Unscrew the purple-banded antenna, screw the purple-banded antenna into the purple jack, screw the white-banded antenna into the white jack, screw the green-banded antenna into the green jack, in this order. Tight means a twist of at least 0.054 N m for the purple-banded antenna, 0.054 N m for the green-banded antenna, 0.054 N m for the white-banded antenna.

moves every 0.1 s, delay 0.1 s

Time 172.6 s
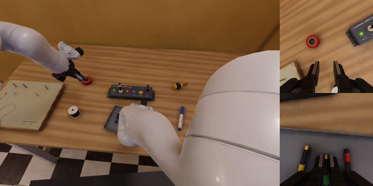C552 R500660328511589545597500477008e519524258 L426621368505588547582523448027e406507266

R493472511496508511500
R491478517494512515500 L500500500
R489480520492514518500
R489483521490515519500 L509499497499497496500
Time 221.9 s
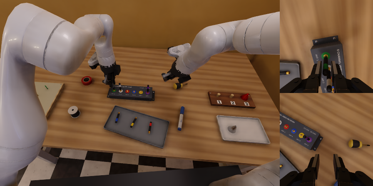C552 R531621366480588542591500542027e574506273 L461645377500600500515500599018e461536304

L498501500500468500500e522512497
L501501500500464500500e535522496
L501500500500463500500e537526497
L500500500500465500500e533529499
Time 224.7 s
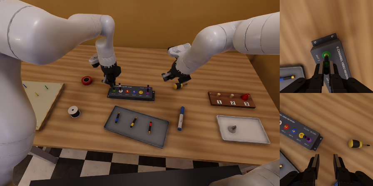C552 R531621366480588542591500542027e574506273 L461645377500600500546500589008e447531307

L499500502500528500500
L499500502500528499500
L499500502500528499500
L499500502501529500500
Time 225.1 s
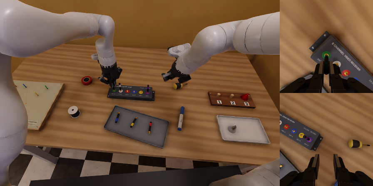C552 R531621366480588542591500542027e574506273 L461645377500600500579500561008e439531310

L499500502501529500500
L499500502500528499500
L499500502500528499500
L499500502500528500500
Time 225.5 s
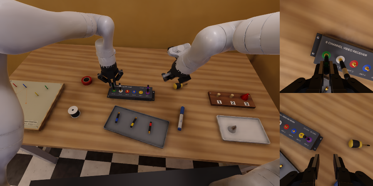C552 R531621366480588542591500542027e574506273 L461645377500600500598500520008e435530311

L499500502500528500500
L499500502501528500500
L499500502501529500500
L500500502500529500500
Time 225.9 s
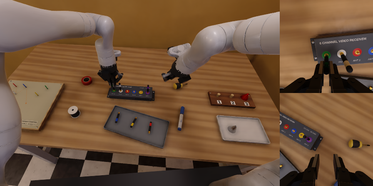C552 R531621366480588542591500542027e574506273 L461645377500600500597500476008e432531312

L500500502500528500500
L500500502500528499500
L500500502500529499500
L500500502500529500500
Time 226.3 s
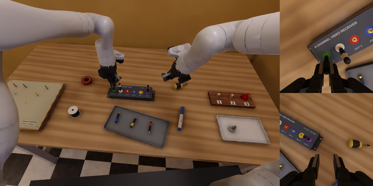C552 R531621366480588542591500542027e574506273 L461645377500600500577500437008e427531314

L500500502500528500500
L500500501500528499500
L500500501501528500500
L500500501500528500500
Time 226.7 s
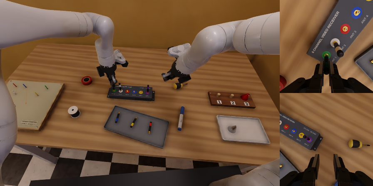C552 R531621366480588542591500542027e574506273 L460645377500600500542500409009e424532316

L500500502500529500500
L500500501500529500500
L500500501500528500500
L500500501500528499500
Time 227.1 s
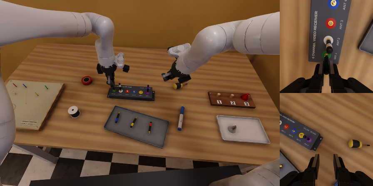C552 R531621366480588542591500542027e574506273 L461645377500600500499500400009e420534317

L500500501500529500500
L500500501500529500500
L500500501500529500500
L500500501500529500500
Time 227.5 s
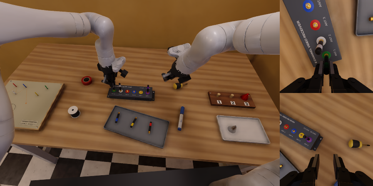C552 R531621366480588542591500542027e574506273 L461645377500600500456500410009e416535319

L500500500500530500500e485510509
L500500500500533500500e475517515
L500500500500537500500e471524519
L500500500499537500500e472529521
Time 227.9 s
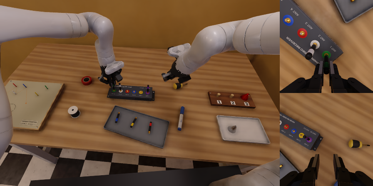C552 R531621366480588542591500542027e574506273 L460645377500600500420500441009e409540323

L500501499499536500500e475531520
L500501499500534500500e478532519
L500501500500526500500e485526515
L499501500500512500500e494513507
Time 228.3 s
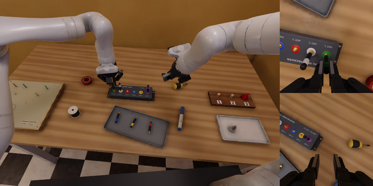C552 R531621366480588542591500542027e574506273 L461645377500600500400500493009e397553332

hold
hold
L499501500500500500509
hold
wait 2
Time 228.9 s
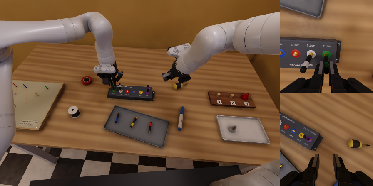C552 R531621366480588542591500542027e574506273 L461645377500600500400500503008e395556334

hold
hold
L502497499500498500509
L501483499500491500500
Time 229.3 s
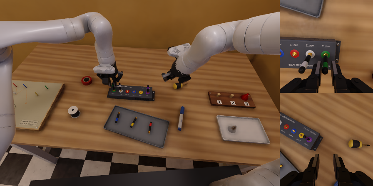C552 R531621366480588542591500542027e574506273 L460645377500600500400500503018e395556334

L500469500500483500500
L495469499503480499500
L490478496506479498500
L484484495510479496500
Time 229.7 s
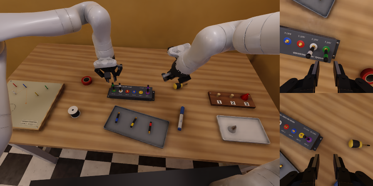C552 R531621366480588542591500542027e574506273 L460635377500600502402501481027e396549329

L483487494512480495500e472471465
L481489493513481493500
L481489493512481492500
L480489493512481492500
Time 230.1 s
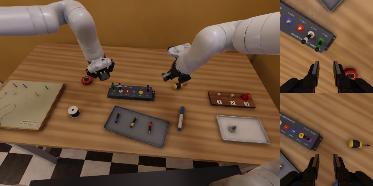C552 R531621366480588542591500542027e574506273 L452629374504598520413514453027e386536314

L481489493512481491500
L480488492512481489500
L482489493510483489500
L489494495506490493500
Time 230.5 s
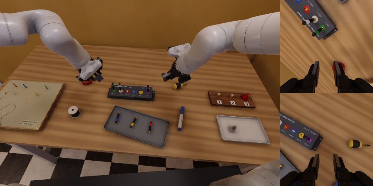C552 R531621366480588542591500542027e574506273 L442623371508590542437537432027e380520288

hold
hold
hold
hold
